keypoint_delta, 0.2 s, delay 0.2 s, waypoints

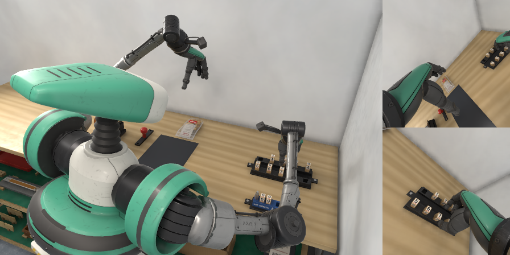R 352 710 955, 0 100 0, 36 0 93, 21, tips 15 22 124, 15 72 125, 6 44 74, -10 41 66, -22 39 59. L 21 434 1028, 0 100 1, -62 0 -79, 96, tips 15 12 123, 21 -106 124, 4 -106 125, -13 -107 122, -28 -104 102. Base. Camera 807, 1 52 86, 100 -2 0

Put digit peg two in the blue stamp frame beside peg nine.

R530520559498500498502500506t500500500i500500501m500499500r500499500l500500500 L499500501501499497501500498 B500500500
